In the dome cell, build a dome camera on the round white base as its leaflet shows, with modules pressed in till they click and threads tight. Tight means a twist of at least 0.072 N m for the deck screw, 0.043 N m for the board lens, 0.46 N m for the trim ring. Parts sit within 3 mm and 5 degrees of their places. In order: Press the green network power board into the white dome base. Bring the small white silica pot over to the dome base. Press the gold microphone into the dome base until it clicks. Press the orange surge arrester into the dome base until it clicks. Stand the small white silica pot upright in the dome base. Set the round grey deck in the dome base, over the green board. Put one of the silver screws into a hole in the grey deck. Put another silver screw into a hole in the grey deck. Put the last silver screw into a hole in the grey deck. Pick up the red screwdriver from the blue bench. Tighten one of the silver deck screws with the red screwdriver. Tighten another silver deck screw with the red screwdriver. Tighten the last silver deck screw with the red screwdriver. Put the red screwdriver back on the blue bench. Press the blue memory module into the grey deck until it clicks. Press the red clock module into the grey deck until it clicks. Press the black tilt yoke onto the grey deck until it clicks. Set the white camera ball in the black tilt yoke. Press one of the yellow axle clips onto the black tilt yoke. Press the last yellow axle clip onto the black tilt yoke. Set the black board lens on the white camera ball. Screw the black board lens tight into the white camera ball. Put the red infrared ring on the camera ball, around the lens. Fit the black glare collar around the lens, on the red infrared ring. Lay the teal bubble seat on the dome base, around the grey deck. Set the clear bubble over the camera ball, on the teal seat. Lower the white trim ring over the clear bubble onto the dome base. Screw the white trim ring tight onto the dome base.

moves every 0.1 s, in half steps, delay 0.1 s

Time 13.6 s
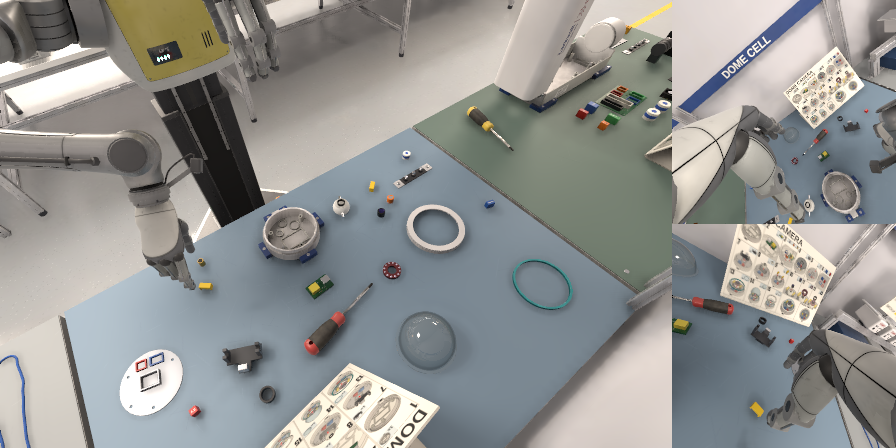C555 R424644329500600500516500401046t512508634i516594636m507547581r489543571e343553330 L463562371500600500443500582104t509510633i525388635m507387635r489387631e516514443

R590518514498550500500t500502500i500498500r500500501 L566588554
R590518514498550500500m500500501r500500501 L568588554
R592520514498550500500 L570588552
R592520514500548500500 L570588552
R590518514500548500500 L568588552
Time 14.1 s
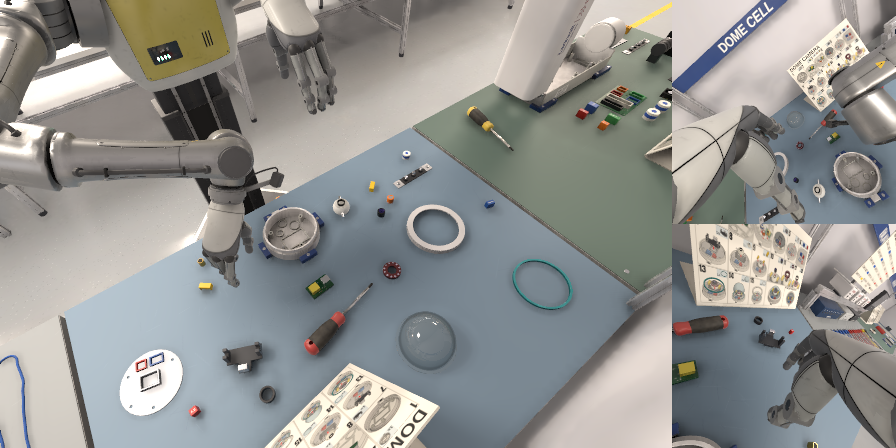C555 R448650332500600500470500405041t512512634i516590636m507547580r489543571e377565332 L482586384500600500443500582104t509510633i525388635m507387635r489387631e532528460

R588518512498548500500 L566586552
R586518512498548500500 L566586552e530544582
R582518510498546498500 L566588552e524540582
R574516510498542498500 L566588552
R562514508498534498500 L566586550
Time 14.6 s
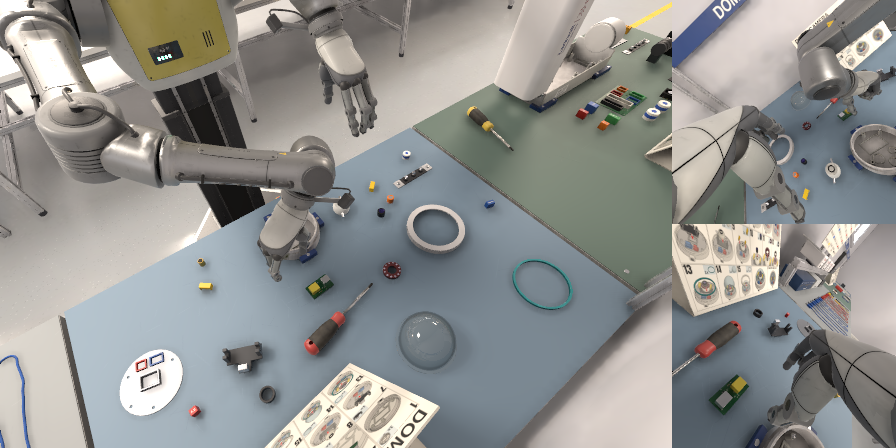C555 R472655335499600501432500426041t512511634i516590636m507547580r489543571e406576346 L500609397500600500443500582104t509510633i525388635m507387635r489387631e541540481

R548510506498526498500 L566584550
R534506502498520496500 L562580548
R520504500498514496500 L554572542
R508502500498508498500 L544562536
L534548528
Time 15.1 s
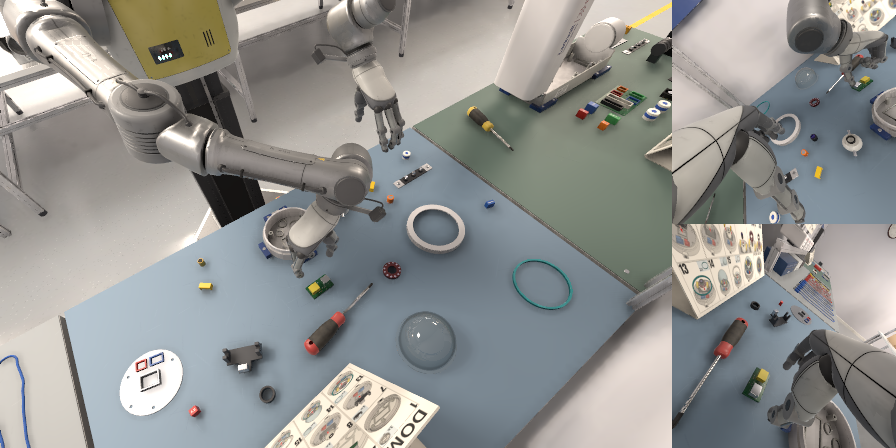C555 R483658336500600500418500442041t512511634i516590636m507547580r489543571e422581360 L517631409500600500443500582104t509510633i525388635m506387635r489387631e543549500

R498498500 L526536522
L516522514
L508512508
L502504504
hold
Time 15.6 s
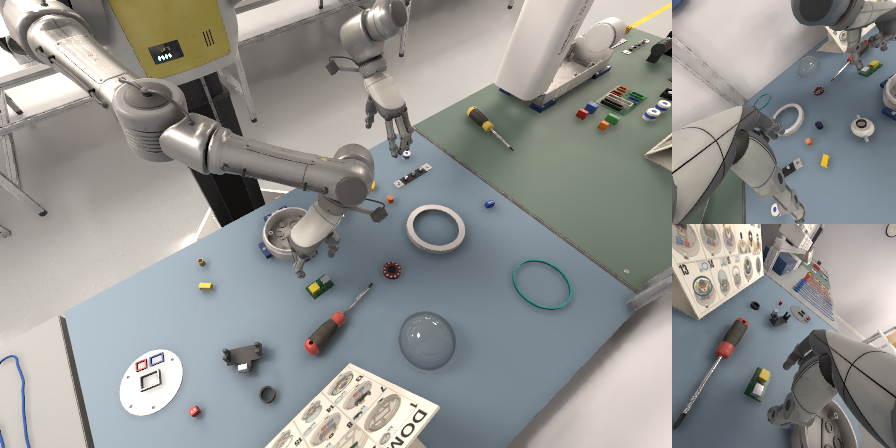C555 R483658336500600500418500442041t512511634i516590636m507547580r489543571e423581361 L523639414500600500443500582104t509510633i525388635m506387635r489387631e543552507

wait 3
L496496500
R494496500 L494494500
hold
R494498500
hold
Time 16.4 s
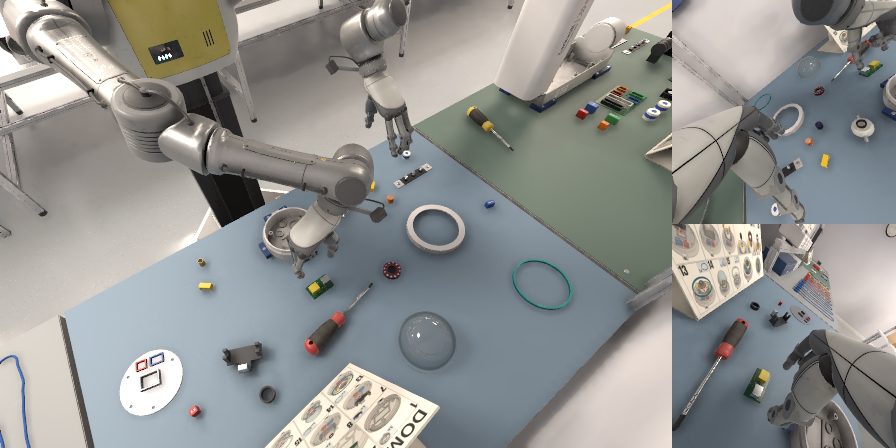C555 R483658336500600500418500442041t512511634i516590636m507547580r489543571e422581361 L523638413500600500443500582104t509510633i525388635m506387635r489387631e543552507

hold
R498512486500496500500
R500530472500492500500
R500542472500492500500
R500544482500494498500
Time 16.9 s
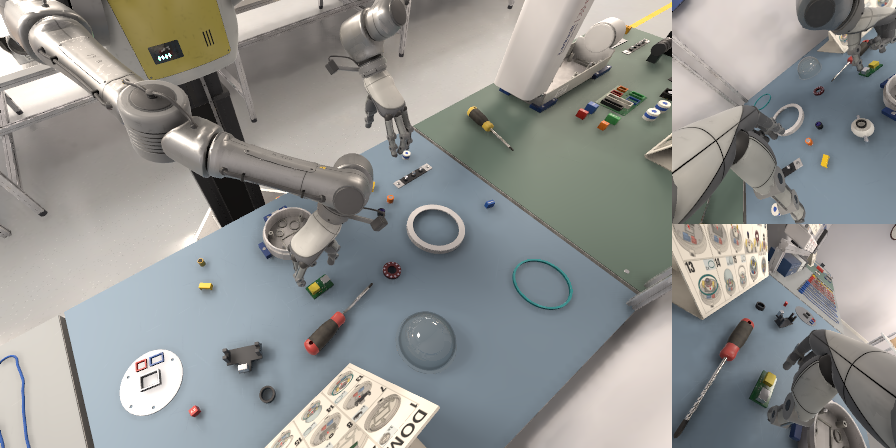C555 R483663332499600500421500439041t512511634i516590636m507547580r489543571e424584364 L523638413500600500443500582104t509510633i525388635m507387635r489387631e543552507

R498534492
R496522500
R494510502
hold
R496498500
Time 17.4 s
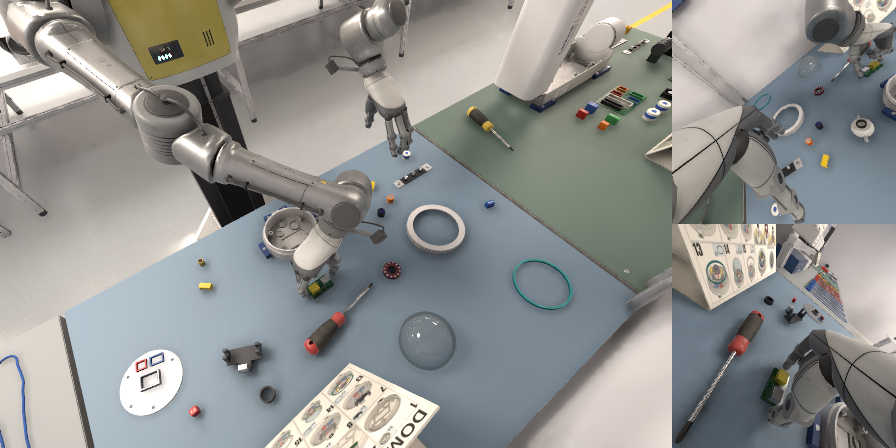C555 R483669331500600500421500438041t512511634i516590636m507547580r489543571e425587366 L523638414500600500443500582104t509510633i525388635m506387635r489387631e543551507

hold
hold
Rt500501500
Rt501504500i500497500
hold
hold
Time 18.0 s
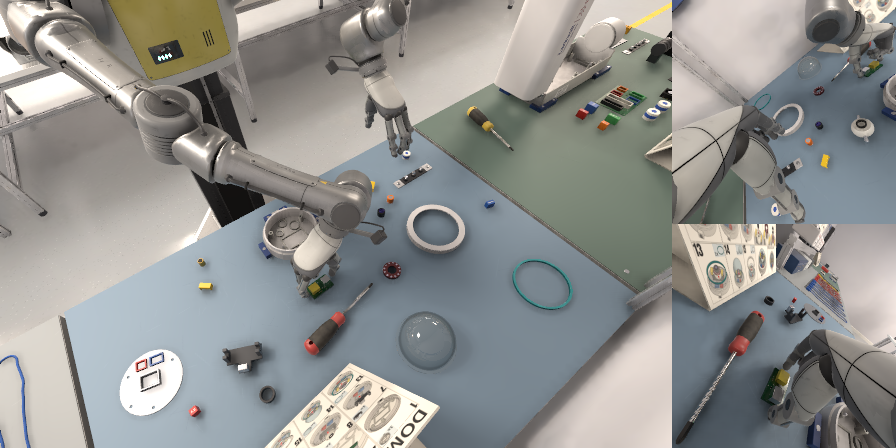C555 R484669330500600500421500438038t512514634i516589636m507547580r489543571e425587366 L523638413500600500443500582104t509510633i525388635m506387635r489387631e543552507

Ri500496500
Rt500501500i500495500
Rt500501500
Rt501502500i500494500
Rt501503500i500493500
Ri500493499
